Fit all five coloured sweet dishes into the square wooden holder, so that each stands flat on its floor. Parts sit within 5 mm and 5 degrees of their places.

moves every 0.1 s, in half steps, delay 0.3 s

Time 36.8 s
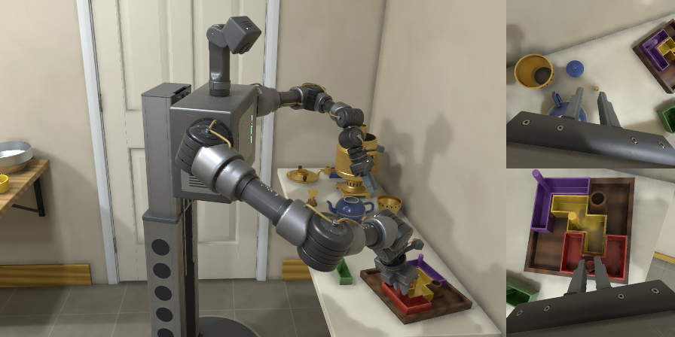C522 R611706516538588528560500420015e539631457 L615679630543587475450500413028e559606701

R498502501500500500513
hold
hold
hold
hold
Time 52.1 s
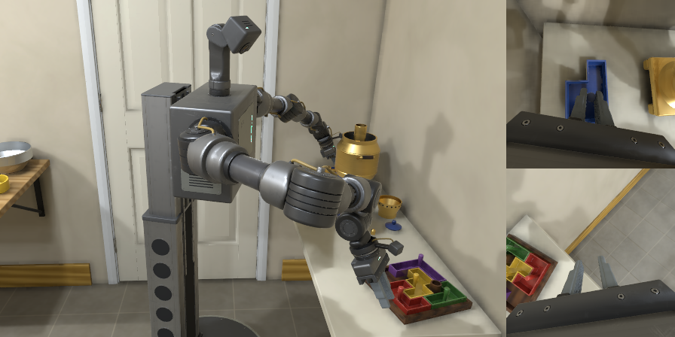C522 R584679468543587475450500413028e528594436 L609709761549587493485500401015e537623715

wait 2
L500476500
L497450499
L491428500
L479420497
L463422498
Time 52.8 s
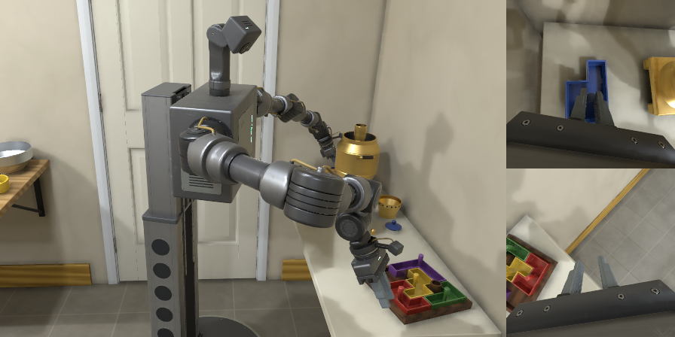C522 R584679468543587475450500413028e528594436 L609709761549587492485500401015e537621716

L451430496
L440440492
L435446486
L432450481
L433450474e403504516
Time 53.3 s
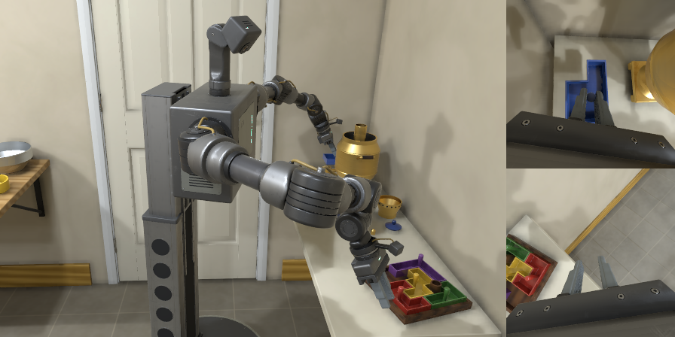C522 R584679468543587475450500413028e528594436 L602690761549587493485500401015e523604725

L430452459
L425452446
L425454433
L431456421
L438462413e416514489
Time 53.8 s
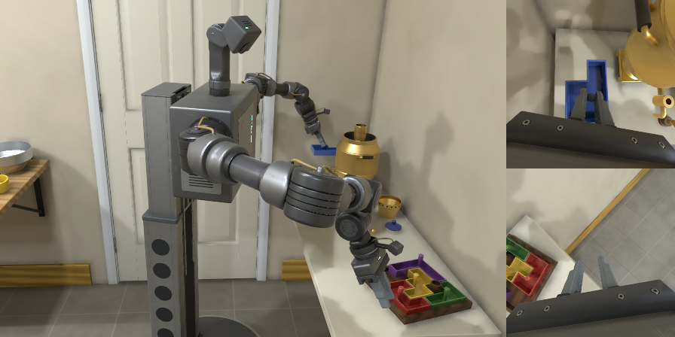C522 R584679468543587475450500413028e528594436 L585677755549587493485500401015e497603731

L445470405e426516486
L455476397e442512487
L464480393e456508489
L480484389
L499492388
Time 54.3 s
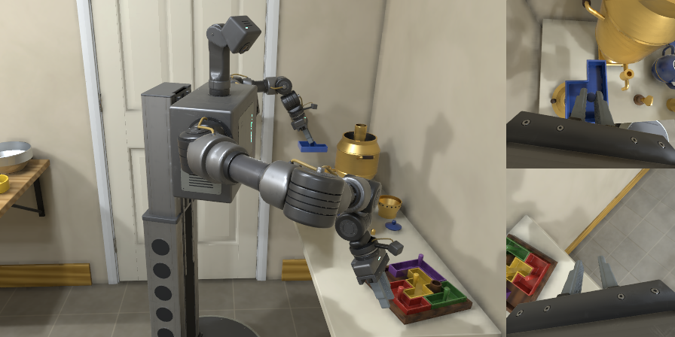C522 R584679468543587475450500413028e528594436 L567667735550587493485501401015e473606729

L519500387
L536506390e569492517
L549508397e594492517
L558512403e615482515
L567514407e631478510
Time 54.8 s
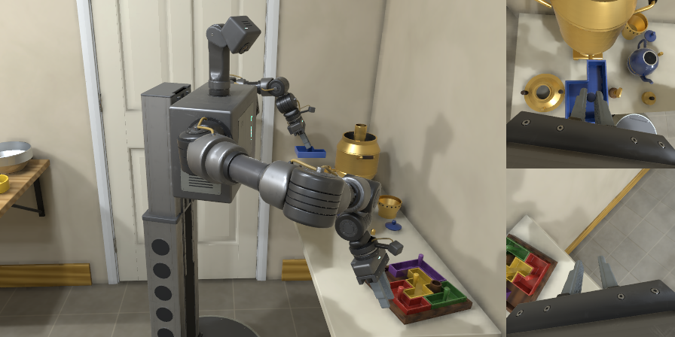C522 R584679468543586475450500413028e528594436 L563665707550587493485501401015e470606729

L572518412
L576516416
L575522417
L571520415
L567518412
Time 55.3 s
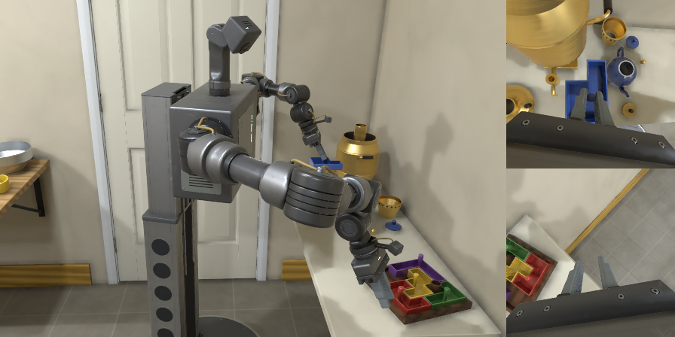C522 R584679468543587475450500413028e528594436 L576668684549587493485500401015e501602730

L561516404
L555514400
L547514398e618492418
L540512397
L533510393
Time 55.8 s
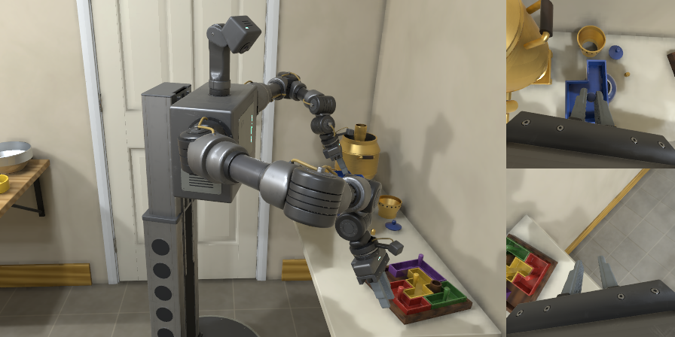C522 R584679468543587475450500413028e528594436 L594673661549587493485500401015e538599718

L528510392
L524510389
L519510387e576500385
L514510387500498500500e570494377
L510508387500496500500e562476365
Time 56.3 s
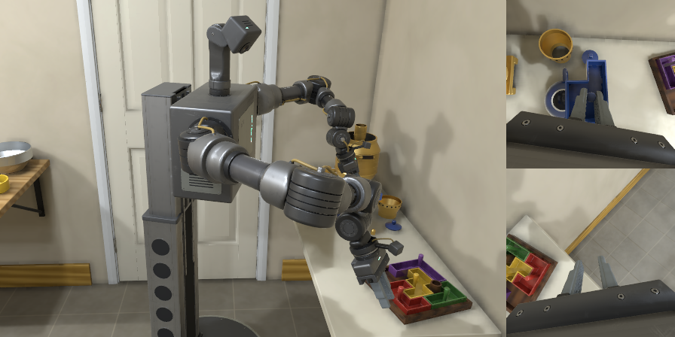C522 R584679468543587475450500413028e528594436 L606678631549587493485500401015e566598694

L506506387500492500500e550462356
L506502387499490498500e538462350
L504506388499488498500e525480355
L503508386500488500500e512480352
L504506388500490500500e502486362
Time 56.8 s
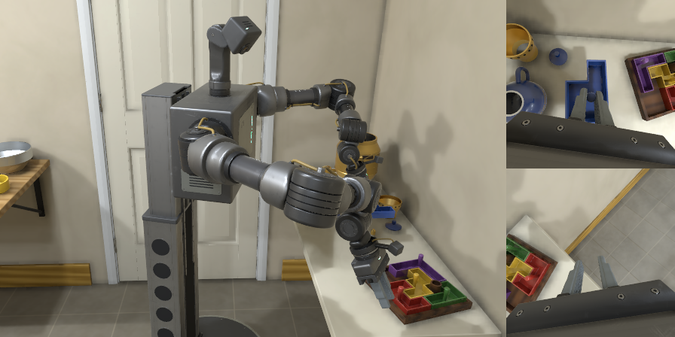C522 R584679468543587475450500413028e528594436 L609680601549587494488500401015e582594660

L504504388500490500500e493500371
L502506389500490500500e486512379
L503508391499488498500e474500374
L503516391499488498500e465506374
L504522393499490498500
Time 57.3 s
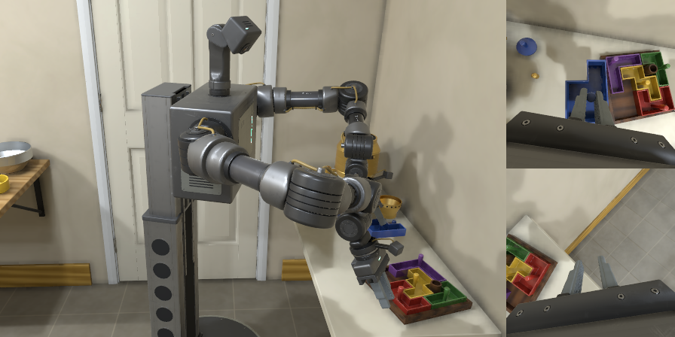C522 R584679468543587475450500413028e528594436 L610682572550587499499500400015e584591623

L501528414499492498500
L501530441500494500500e475546441
L502520472
L501506493
hold
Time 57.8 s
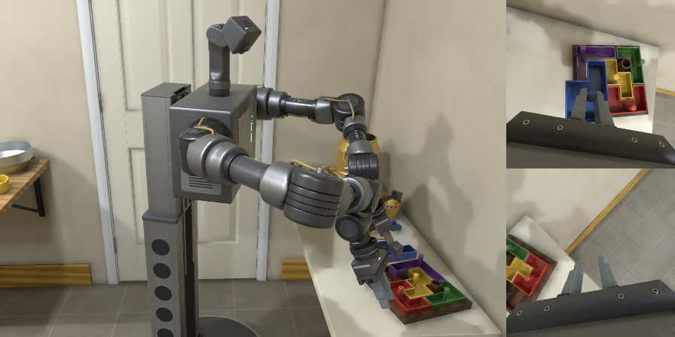C522 R584679467543587475450500413028e528594436 L610687545550586504509500400015e575596593

hold
hold
hold
hold
L501500502
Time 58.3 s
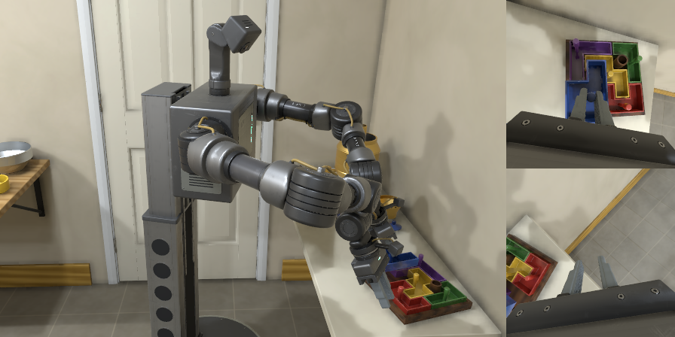C522 R584679468543587475450500413028e528594436 L610690541550587505510500400015e573600590

L501500502
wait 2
L498522501
L496544500
L496556500497500499500
L498554501
